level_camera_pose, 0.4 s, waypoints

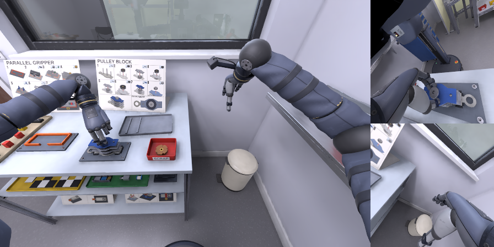R 172 288 470, 0 100 0, 11 0 99, 96, tips 15 -12 123, 21 106 124, 4 106 125, -13 107 122, -28 104 102. L -342 405 362, 0 100 0, -57 -1 82, 27, tips 15 -25 124, 25 -67 125, 6 -67 125, -10 -43 56, -22 -41 51. Base. Camera 491, 0 66 75, 100 0 0
R543572367500600500511500599096t500500500i500500500m500500500r500500500l500500500 L415601340500600500443499582027t500500500i500500500m500500500r500500500l500500500 B500500500

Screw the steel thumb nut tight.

L414601340500600500401500511031t500502500i500498500m500497500r500502504l500502503
